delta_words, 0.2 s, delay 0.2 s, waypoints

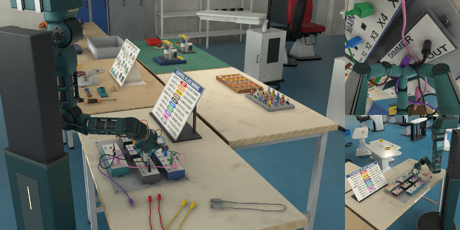R -116 839 1582, -7 92 39, -85 15 -50, 0, tips 0 -10 137, 6 4 135, -7 4 138. Base. Camera 1744, 0 37 93, 100 0 0

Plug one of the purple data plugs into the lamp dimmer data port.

R left 2 down 6 tipnear 10 tipright 1 close 1t500514490i486492487m519489482 B500500501
